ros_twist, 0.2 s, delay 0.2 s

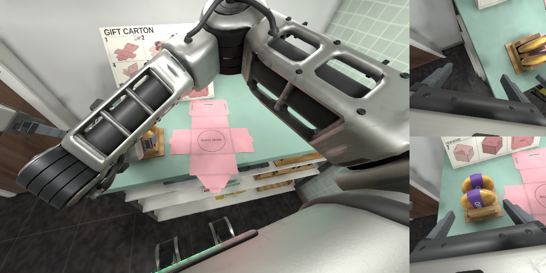R 395 92 900, 76 -9 -65, -12 -99 0, 110. L 498 293 919, 34 -31 -89, -67 -75 0, 110. Base. Head -19 50. Camera 113 -25 1195, 61 -21 -77, -32 -95 0

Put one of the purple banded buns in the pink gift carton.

right_twist: {linear: {x: 0.084, y: -0.007, z: -0.071}, angular: {x: 0.00, y: 0.00, z: 0.01}}
right_gripper: {position: 0.110}
left_twist: {linear: {x: 0.000, y: 0.000, z: 0.000}, angular: {x: 0.00, y: 0.00, z: 0.00}}
left_gripper: {position: 0.110}
cmd_vel: {linear: {x: 0.000, y: 0.000}, angular: {z: 0.00}}
head: {pan: 0.00, tilt: 0.00}
